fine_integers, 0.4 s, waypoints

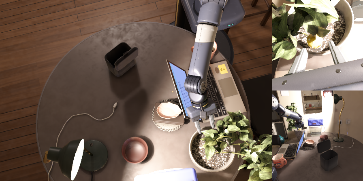R 694 -238 199, 61 10 -79, 16 -99 0, 50. Camera 942 -511 1450, -36 2 -93, 24 97 -7
69356,-23807,19936,-29102,-2262,-10012,5002

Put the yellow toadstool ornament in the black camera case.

72790,-23106,18015,-29100,-2252,-10069,5002
